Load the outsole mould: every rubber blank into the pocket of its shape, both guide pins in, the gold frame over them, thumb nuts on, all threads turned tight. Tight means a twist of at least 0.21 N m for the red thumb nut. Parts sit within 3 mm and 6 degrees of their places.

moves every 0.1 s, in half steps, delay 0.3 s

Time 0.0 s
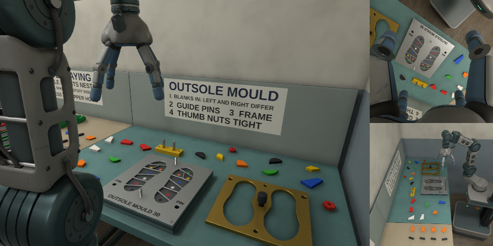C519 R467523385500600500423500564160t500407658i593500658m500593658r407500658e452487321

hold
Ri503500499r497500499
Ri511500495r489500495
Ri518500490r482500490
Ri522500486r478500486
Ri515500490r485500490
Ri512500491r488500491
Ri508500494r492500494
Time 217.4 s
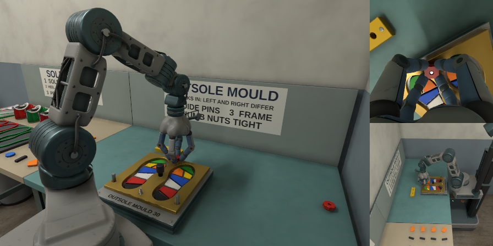C519 R491594432499600500474500403024t500479656i521500657m500522657r478500657e448492387

Rt500506497i489500495m500489495r511500495
Rt500501500i501500500m500501500r501500500
Rt500498500i502500500m500502500r498500500
Rt500496500i504500500m500504500r496500500
Rt500494500i505500500m500505500r494500500
Rt500494500i505500500r494500500
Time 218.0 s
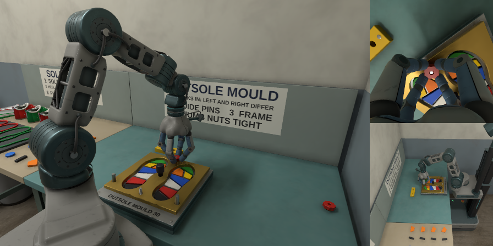C519 R491594432499600500467500406027t500478657i523500657m500524657r477500657e448492387

Rr496500500
Rr499500500
R500500500500484500500t500499501
R500500500500454500500
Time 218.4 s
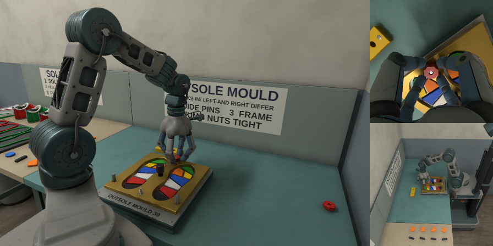C519 R491594432500600500467500406038t500472657i528500657m500529657r471500657e448492387

R500498500500422500500i501500500
R500498500500396500500
R500500500500384500500
R500500500500380500500
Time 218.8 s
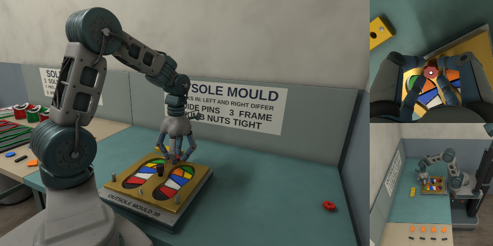C519 R491594432500600500489500401040t500470658i529500657m500529657r471500657e448492387

R500500500500378500500e498502501
R500500500500378500500
R499500498500378500500
R500500500501380502500
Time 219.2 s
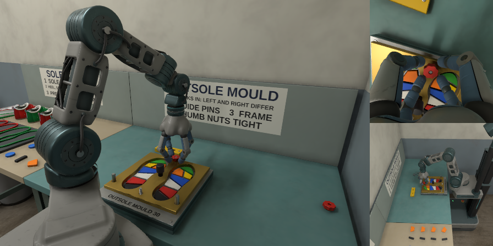C519 R491593432500600500568500427040t500470658i529500657m500529657r471500657e449491387

R500498500501380502500
R500498500500378500500
R500500500500378500500
R500500500500378500500
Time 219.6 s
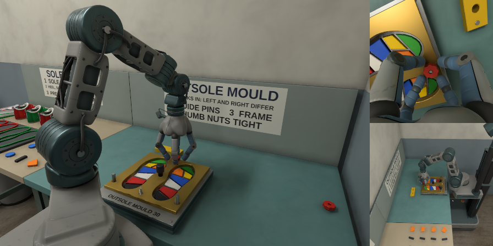C519 R491593432500600500600500507040t500470658i529500657m500529657r471500657e449491386

R502500499500380500500
R500500500500380500500e498502501
R501498502500378500500
R498498501500378500500
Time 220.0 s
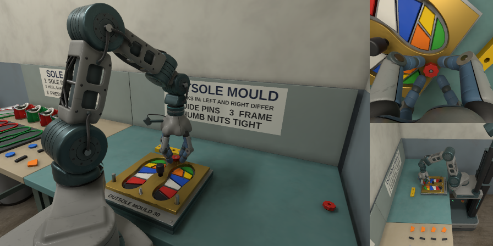C519 R491593432500600500556500583040t500470658i529500657m500529657r471500657e450490386

R500500500500378500500
R502500499500378500500
R500498500500380500500
R500500500500380500500
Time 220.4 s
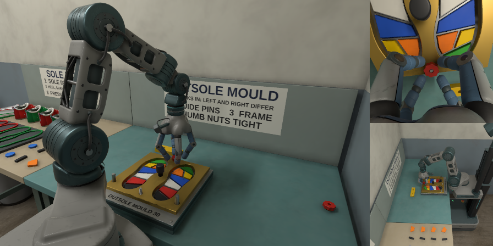C519 R491593432500600500471500596040t500470658i529500657m500529657r471500657e450490386

R500500500500378500500
R499500498500378500500
R500500500500390500500e499498498
R500500500500408500500
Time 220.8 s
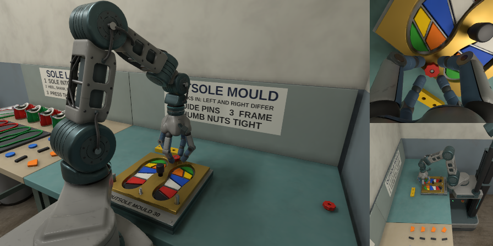C519 R491593432500600500407500537040t500470658i529500657m500529657r471500657e452489386

R500498500500436500500t500512500i489500501m500488500r512500500
R502500499500470500500
Rt500503499i495500500m500495500r505500500
Rt500502497i496500496m500494496r505500496
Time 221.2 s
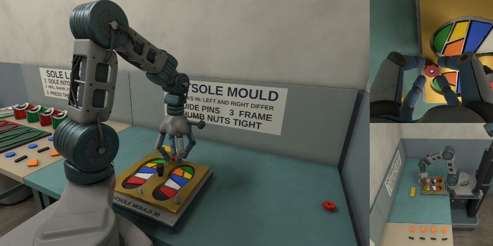C519 R491593432500600500407500463039t500471658i529500657m500529657r471500657e453489385

Rt500508494i487500491m500485491r513500491
Rr514500492
R500498500500518500500t500507497i488500494
R500496500500546500500
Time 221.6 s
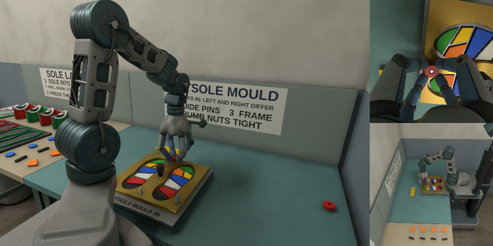C519 R491593432500600500410500456026t500478657i523500657m500523658r478500657e453489385

R500496500500578500500
R500498500502602499500t500508497i487500494m500485493
R500498500500616500500t500509496i485500493m500483492r516500493
R500498500500622500500t500510495i483500491m500481490r518500491
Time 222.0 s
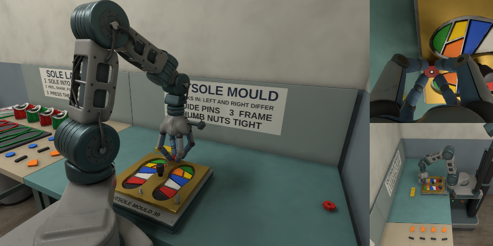C519 R491593432500600499402499478025t500479656i522500656m500523657r478500656e453489385

R500498500500622500500t500511494i482500490m500480489r519500490
R501496502499622498500t500511495i482500491
R501498502498622501500
R501498502500622500500
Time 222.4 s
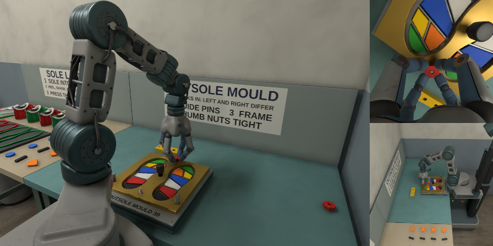C519 R491593431500600500419500559024t500479656i522500656m500522657r479500656e452489385

R501496502500620500500
R501496502500620500500e490506502
R501498502500622500500
R501498502501622497500
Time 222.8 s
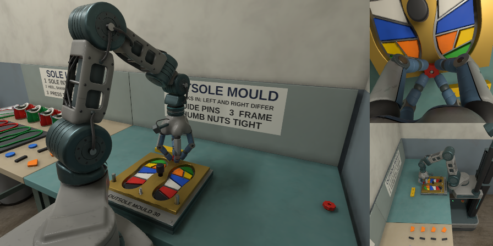C519 R491594431500600500496500600024t500479656i522500656m500522656r479500656e451490386

R503498501500622500500
R503496501500622500500
R503498501500622500500
R503498501499622498500
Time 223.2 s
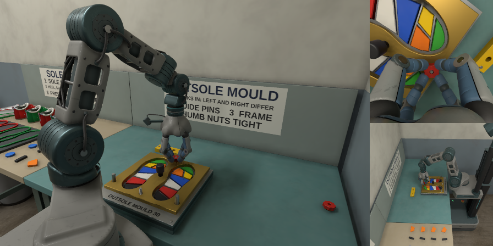C519 R491594431500600500575500566024t500479656i522500656m500522656r479500656e449491386

R503496501499622498500
R503496501502622499500
R503498501502622499500
R503498501500622500500
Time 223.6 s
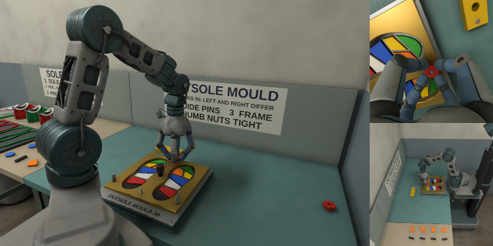C519 R491594431500600499598500482024t500479656i522500656m500522656r479500656e449491387

R503496501500622500500
R503496501499622498500
R502498499499612498500
R502498499500594500500e492506497
